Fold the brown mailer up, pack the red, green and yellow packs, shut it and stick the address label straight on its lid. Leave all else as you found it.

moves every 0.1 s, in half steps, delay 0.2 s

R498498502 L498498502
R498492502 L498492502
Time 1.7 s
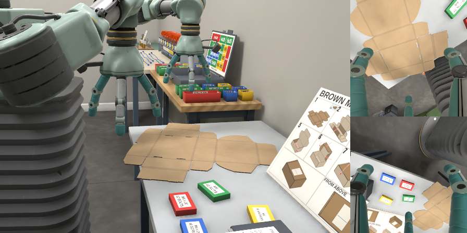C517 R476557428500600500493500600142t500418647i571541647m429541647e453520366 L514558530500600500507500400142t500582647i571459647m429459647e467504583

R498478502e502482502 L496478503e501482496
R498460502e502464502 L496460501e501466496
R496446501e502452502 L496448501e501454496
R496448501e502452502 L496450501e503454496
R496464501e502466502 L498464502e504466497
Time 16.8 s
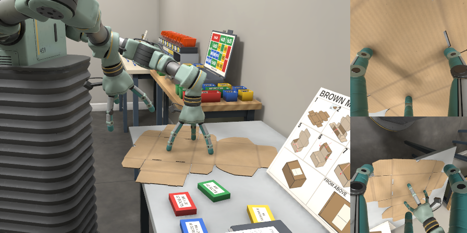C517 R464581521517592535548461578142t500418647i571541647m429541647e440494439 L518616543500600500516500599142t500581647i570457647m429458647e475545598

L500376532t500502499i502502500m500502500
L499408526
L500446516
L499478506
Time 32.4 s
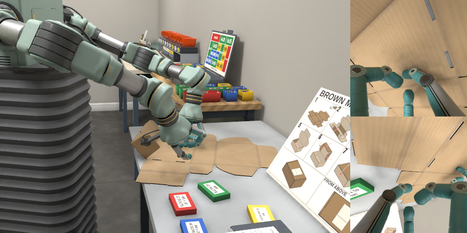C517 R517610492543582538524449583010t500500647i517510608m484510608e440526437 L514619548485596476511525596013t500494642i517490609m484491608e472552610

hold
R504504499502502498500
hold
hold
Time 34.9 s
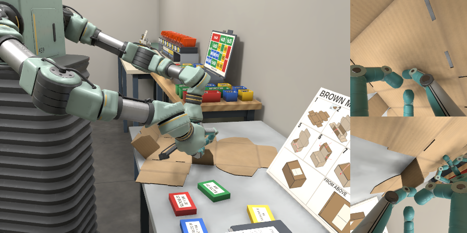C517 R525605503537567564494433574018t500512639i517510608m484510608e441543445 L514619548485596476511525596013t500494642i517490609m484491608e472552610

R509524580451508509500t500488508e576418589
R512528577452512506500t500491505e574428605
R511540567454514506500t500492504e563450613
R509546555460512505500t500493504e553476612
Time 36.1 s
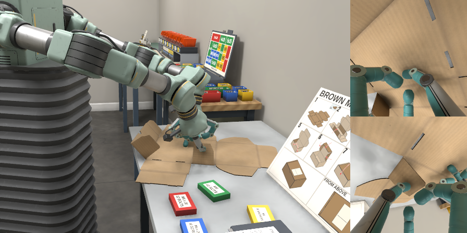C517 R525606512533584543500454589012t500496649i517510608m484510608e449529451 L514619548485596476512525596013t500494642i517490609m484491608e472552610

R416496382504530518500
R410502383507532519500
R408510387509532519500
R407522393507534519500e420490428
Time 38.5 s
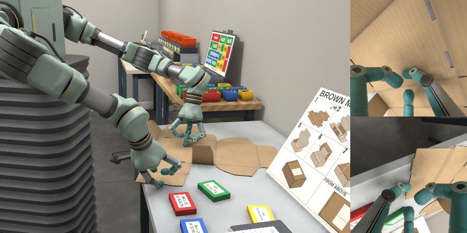C517 R494617474531588535547454575013t500496649i517510608m484510608e426525425 L514619548485596477512525596013t500494642i517490609m484491608e472552610

R501464506519478489500t500507496
R501460508523476489500t500508496
R503460510523476489500t500508495
R504458512523474489500t500508496
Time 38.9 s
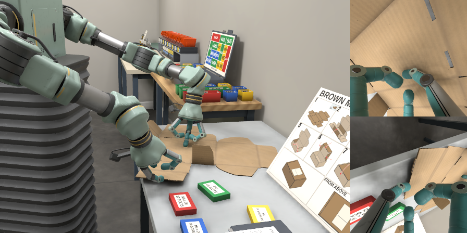C517 R494612474531584544538446576012t500497648i517510608m484510608e421527422 L514619548485596477512525596013t500494642i517490609m484491608e472552610

R506456515526472486500
R507450521530468486500
R510442529531466488500
R511434537527468490500t500501499
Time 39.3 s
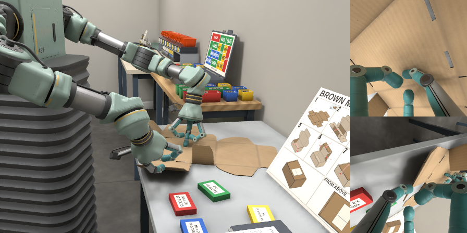C517 R495605476528576559523435572012t500503645i517510608m484510608e418532421 L514619548485596476512525596013t500494642i517490609m484491608e472552610

R513430555517472494500e526494515
R516432573510478497500t500499500e539480519
R518440588504482497500t500498501e548472524
R519450600500486500500e550478530
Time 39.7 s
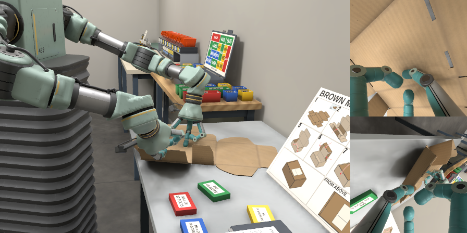C517 R496595483521567571509426567013t500504644i517510608m484510608e421532422 L514619548485596477512525596013t500494642i517490609m484491608e472552610

R518460609500490500500t500497502e555482535
R519466611t500497502
R519472611t500497502
R515476601498498500500t500497502
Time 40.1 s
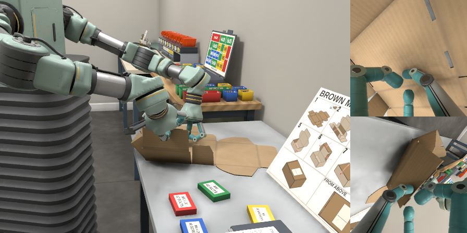C517 R499588499516567573505426567011t500502645i517510608m484510608e428529427 L514619548484596476512525596013t500494642i517490609m484491608e472552610

R504484542492500501500
R491488475482500502500e495462491
R482480422474502505500e476444473
R480468410469502506500
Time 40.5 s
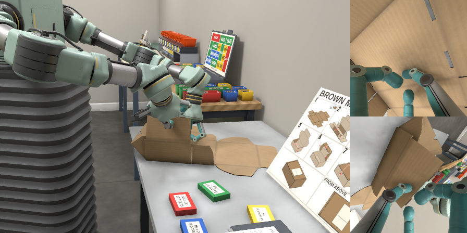C517 R499585506516570569505429571011t500499647i517510608m484510608e433526431 L514619548484596476512526596013t500494642i517490609m484491608e472552610

R485460448463502507500
R496458497459502509500t500501500
R503460550457502510500
R508466576459504509500t500501499
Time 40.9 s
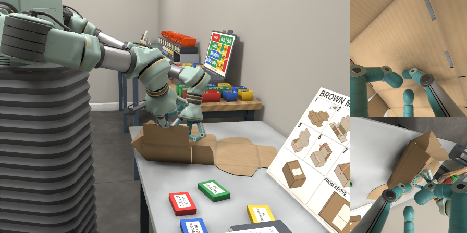C517 R497580497514581557508442581011t500499647i517510608m484510608e432514428 L514619548485596477511525596013t500494642i517490609m484491608e472552610

R507476566469502506500
R505486540482502504500
hold
hold
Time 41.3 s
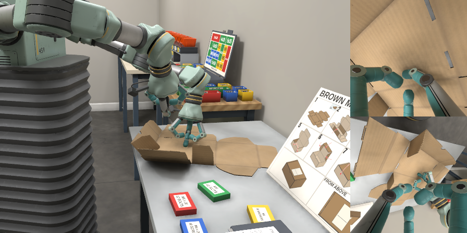C517 R498576507511591540511458590010t500500647i517510608m484510608e441503438 L514619548484596476512526596013t500494642i517490609m484491608e472552610

hold
hold
L491530505
L492520501
L494512499
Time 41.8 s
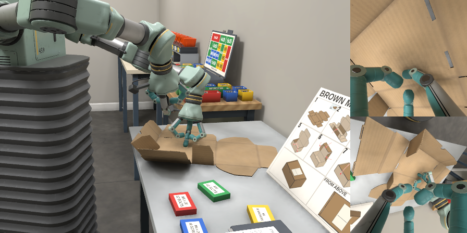C517 R498576507511591540511459591010t500500646i517510608m484510608e441503439 L514619548485596476512525596013t500494642i517490609m484491608e472552610

R501502506498500500500 L496504499
R503514536492500501500e529490536 L498498498
R508530574486500504500e554488572 L499488504t500537511
R514542605482500504500 L497460523504500497500t500535509e509474525
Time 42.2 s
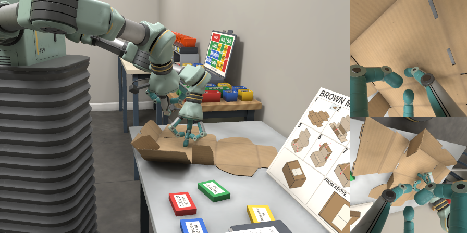C517 R498576507511591540512459591010t500500646i517510608m484510608e442502440 L514617547484596477512525596010t500502647i517490609m484491608e473550608

R516548621480502505500 L494428545499500494500t500530507e511460565
R514548623478502505500 L490398558497498490500t500523504
R512552618480502505500 L482380561492498489500t500495499
R506576592484500502500 L461398574492500489500t500475495
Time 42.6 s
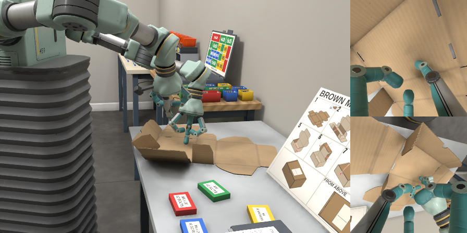C517 R500583522508595531513468594010t500500646i517510608m484510608e453501457 L514610550485596478512524596032t500534657i517490609m484491608e474545617

R504604562490500501500 L441430589491500491500t500472493
R503630540 L427458603489500493500t500479494
R502636528496500501500e520600556 L419472608487500496500t500486494
R500620518 L418476612487500496500t500491496
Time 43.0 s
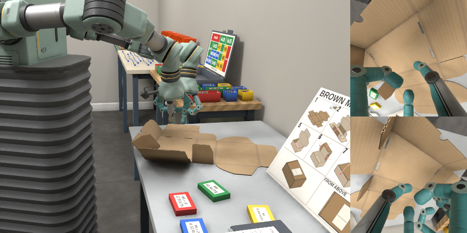C517 R502596536506597523514476596010t500500646i517510608m484510608e460509472 L508595561492596474513527595017t500512652i517490609m484491608e471540637

R499594510 L413478608489500493500t500494497
R496558503 L405492589490500489500
R496530499 L396508566494500485500
R497520492 L387524547496502482500
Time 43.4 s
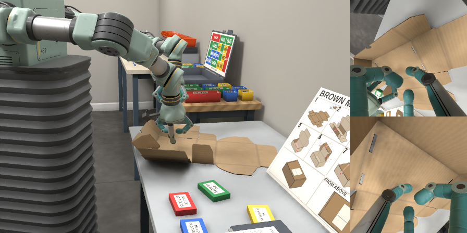C517 R502615539506597522514478597010t500500646i517510608m484510608e462521478 L496592578495594467514533593010t500501647i517490609m484491608e459540659

R496524488 L388532537498502482500
R496530486 L405550529498502484500
R496534488 L434568519498500488500
R497532492t500496503 L477586507
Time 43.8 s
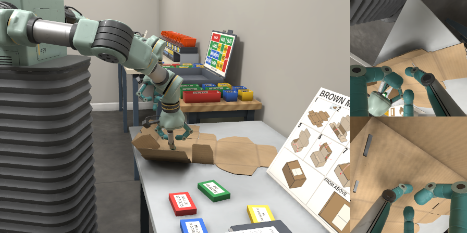C517 R502618538506597522514478597012t500503644i517510608m484510608e461523478 L479596586504594465517534592009t500500647i517490609m484491608e446542672

Rt500492506 L512590496
Rt500489508 L523570493
hold
Rt500486510
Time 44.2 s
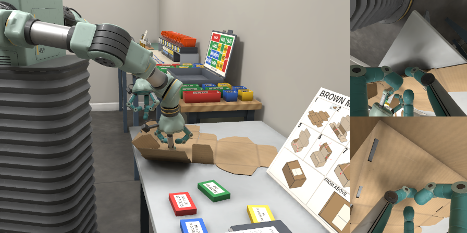C517 R502620536507597522514477596018t500512638i517510608m484510608e461525477 L475608588508593464519534592009t500500647i517490609m484491608e442549672

Rt500484511
Rt500482512
Rt500480513
Rt500478514
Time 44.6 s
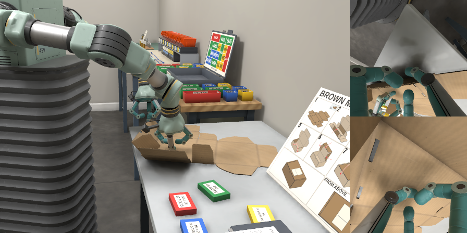C517 R502620536507597522513477596018t500512638i517510608m484510608e461525477 L477612587508593464519534592009t500500647i517490609m484491608e442550671

Rt500476514
Rt500475514 L504498497
Rt500473515 L506500497
Rt500471515
Rt500472515
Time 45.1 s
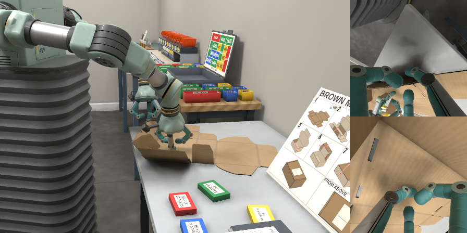C517 R502620537507597523513476596017t500510640i517510608m484510608e461525477 L477612587508593464519534592009t500500647i517490609m484491608e443550671

Rt500470515
Rt500469515
Rt500467515
Rt500466515
Rt500465515 L512492500500500502500
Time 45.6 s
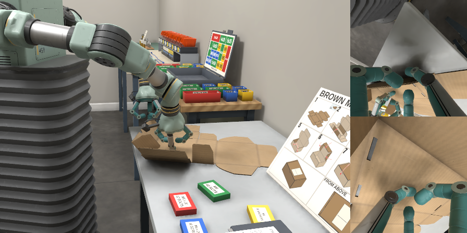C517 R502619537507597523513476596015t500508641i517510608m484510608e461525477 L477612587508593464519534592009t500500647i517490609m484491608e443550671

Rt500464515 L541482503501502506500
R496526497t500463515 L569472501502502512500
Rt500463515 L588468492502502518500
Rt500462515 L594470477503500520500
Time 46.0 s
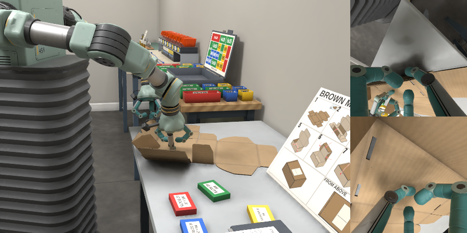C517 R502619537507597523513476596015t500507642i517510608m484510608e461525477 L482610588505593465518534592009t500500647i517490609m484491608e445549669

Rt500461515 L592476462502500518500
L581482445502500514500
L561486427
L531486415
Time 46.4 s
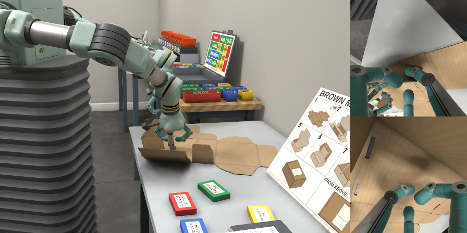C517 R502619538507597524513476596014t500506644i517510608m484510608e461525477 L496607583496594466515534593009t500500647i517490609m484491608e456547659

Rt500461513 L492484412t500499499
L466486424
Rt500462513 L454494442500500502500
L454504458501500504500
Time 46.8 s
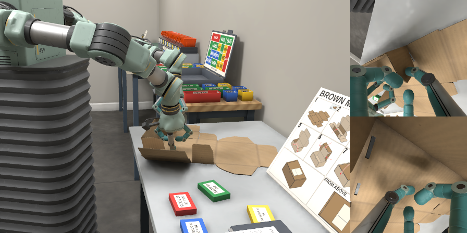C517 R502619538507597524513475596013t500505644i517510608m484510608e461525477 L498604571494594466515534593010t500501647i517490609m484491608e463547649

L457512467501500506500
L458518473501500506500
Rt500463513 L459524479
L460528485
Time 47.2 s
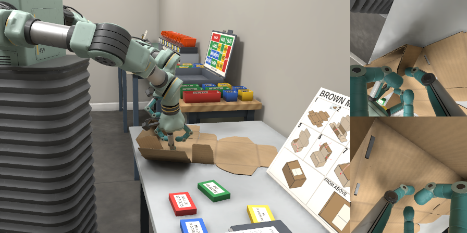C517 R502619538507597524514476596013t500505643i517510608m484510608e461525477 L491606565492594466514534593009t500500646i517490609m484491608e464548647

L460532489
Rt500462514 L467530492
L477520495
L494492501500500498500
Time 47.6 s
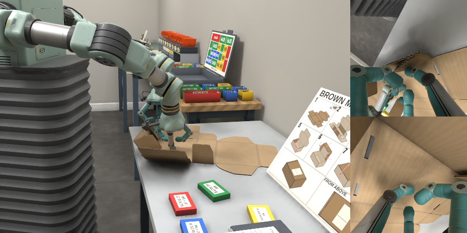C517 R502619538507597524514476596013t500505643i517510608m484510608e461525477 L484611563491594466514534593010t500499646i517490609m484491608e462552647

Rt500462514 L515448506499500496500t500501501e505476509
L533414518501500492500
Rt500461514 L547402532502500488500t500501501
L561416548506500485500
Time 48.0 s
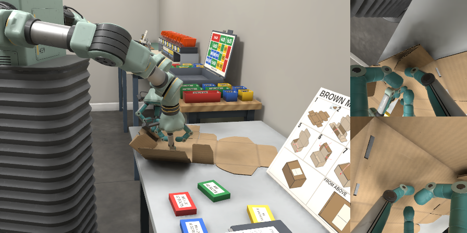C517 R502619538507597524514476596013t500505643i517510608m484510608e461525477 L486603564494594466515534593009t500500647i517490609m484491608e462549648

L579440564508500481500
Rt500461514 L598472570505496479500
L610504566495488478500
Rt500460514 L617530557485480480500
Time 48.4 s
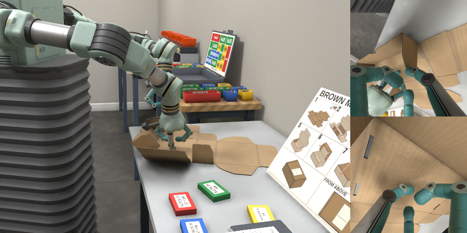C517 R502619538507597524514476596013t500504643i517510608m484510608e461525477 L497595573502595469517530594009t500500647i517490609m484491608e463541653

L620548553477474481500
L624554550473472479500
L624558550471472480500
L619564545469472480500
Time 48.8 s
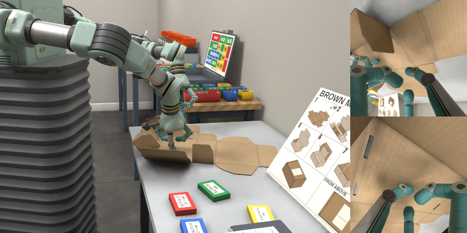C517 R502619538507597524514476596012t500504643i517510608m484510608e461525477 L516600582516591461510538592009t500500647i517490609m484491608e459547656

Rt500460514 L608578538465472480500
L585578529469476482500
L553558519
hold
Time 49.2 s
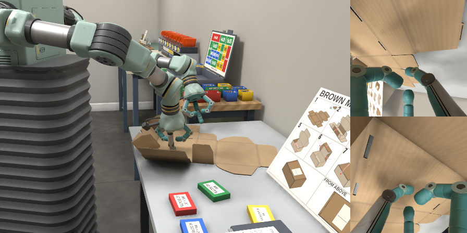C517 R502619538507597524514476596012t500504643i517510608m484510608e461524477 L535612589532579448501554584009t500500647i517490609m484491608e455556653

L510510501496496497500
Rt500461514
hold
hold
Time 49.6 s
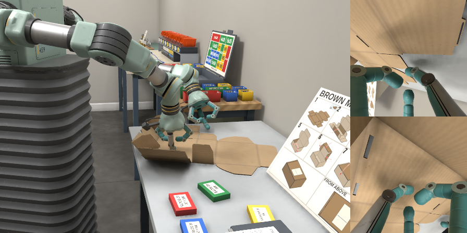C517 R502619538507597524514476596012t500504643i517510608m484510608e461524477 L537615589535577447500557582009t500500647i517490609m484491608e454559652

L497512492
L496524488
L496528482
L497520480
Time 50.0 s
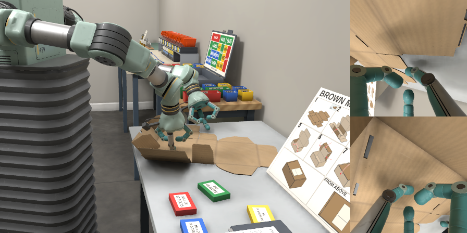C517 R502619538507597524514476596012t500504643i517510608m484510608e461524477 L537616589535577447500557582009t500500647i517490609m484491608e454560651

L497510480
L497504480
L496496484
L496486486498502500500
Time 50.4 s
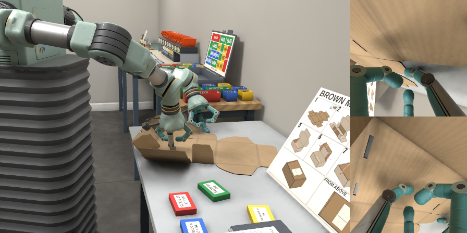C517 R502619538507597524514476596012t500504643i517510608m484510608e461525477 L536618587535577447500557582010t500498646i517490609m484491608e454561650

L498478486492510499500
R495530491496500501500 L498468488483518496500
L500460486473528495500
L500458482467532494500t500495497
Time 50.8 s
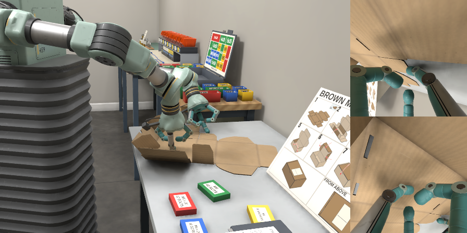C517 R502619538507597524514476596012t500504643i517510608m484510608e461524477 L536616586534575444503559581012t500504649i517490609m484491608e454561650

L500458472465536495500t500494497
L499460460469536496500t500493496
L496464440485534496500t500493496
L492472422508530497500t500495498
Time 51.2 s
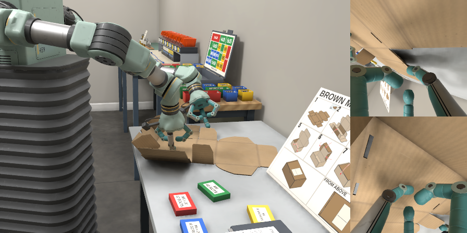C517 R502619538507597524514476596012t500503643i517510608m484510608e461524477 L536609584525564427518571568010t500501647i517490609m484491608e455562647

Rt500462514 L489484415528524496500t500499500
L485494417540516497500t500503502
L483504420546506496500t500507505
L482512422550498495500t500510506
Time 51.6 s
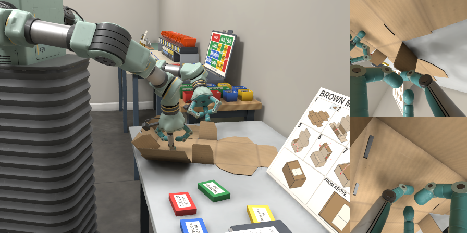C517 R502619538507597524514475596012t500504643i517510608m484510608e461525477 L535605571516571431529563572018t500487638i517490609m484491608e461558641

L484524421550492493500t500512508
L487526421547488492500t500509505
L489540429545486492500t500507504
L490546443539488493500t500506504
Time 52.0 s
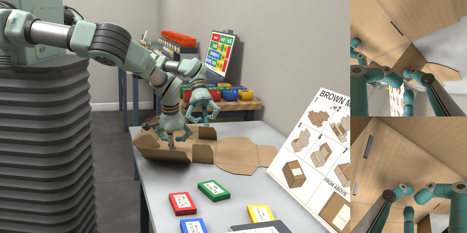C517 R502619538507597524514475596012t500504643i517510608m484510608e461524477 L533608561519584450528544585010t500498645i517490609m484491608e466555634

L497518476516494496500t500504503
L504484512490502501500
L510458545468510504500
L513454565463512507500t500499500
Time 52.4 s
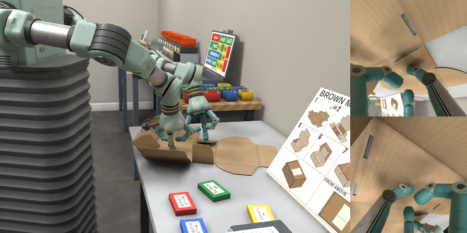C517 R502619538507597524514475596012t500504643i517510608m484510608e461524477 L532612556523590462525532591012t500504649i517490609m484491608e469554627

R495530491 L513462569480506505500
L512470561504498503500t500497498
L512468543525494503500t500497498
L512460527535492503500
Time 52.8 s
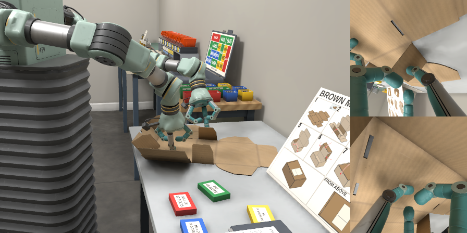C517 R502619538507597524514475596012t500504643i517510608m484510608e461524477 L534605567519585452527543586010t500502648i517490609m484491608e466553636

L513450508539490505500
L515440494541490505500
L516436484541490503500
Rt500461514 L516436482541490503500
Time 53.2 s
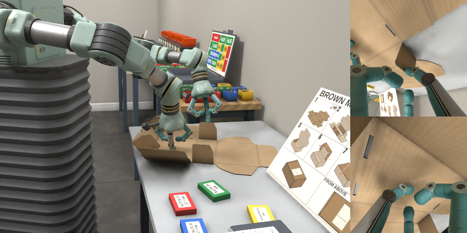C517 R502619538507597524514475596012t500504643i517510608m484510608e461524477 L536600569519593468522528593010t500501647i517490609m484491608e471544633

L512452486
L507470491518496502500
hold
hold
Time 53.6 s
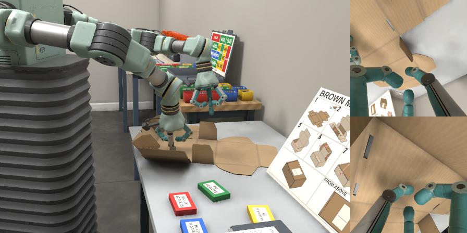C517 R502619538507597524514475596012t500504643i517510608m484510608e461524477 L538591568519597485518511598009t500500647i517490609m484491608e476536625

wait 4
L500500498
hold
hold
Lt500504501i501500504m499499504
L500500498t500523507i508495521m491495521
Lt500549508i529483537m471483537
